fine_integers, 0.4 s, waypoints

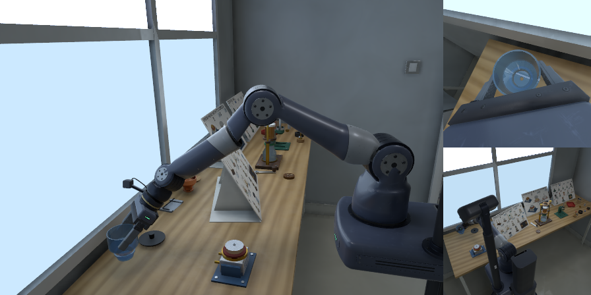R 774 214 882, 57 39 -72, 58 -82 0, 85. Base. Camera 242 930 1420, 28 -91 -31, -96 -28 -4
77368,21376,88247,-25997,-8248,-10444,8524,0,0,0

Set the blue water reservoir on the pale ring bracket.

69583,14098,97934,-27114,-6042,-10945,7541,0,5,0
